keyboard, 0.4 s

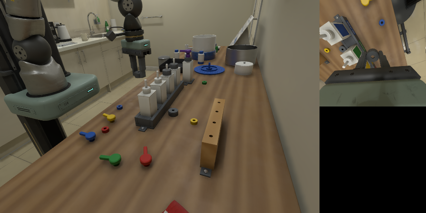R -93 195 619, 0 100 0, -72 0 70, 35. Base. Camera 330, -3 49 87, 100 7 0

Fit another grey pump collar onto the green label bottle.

> d50 r56 s30 q39 x5
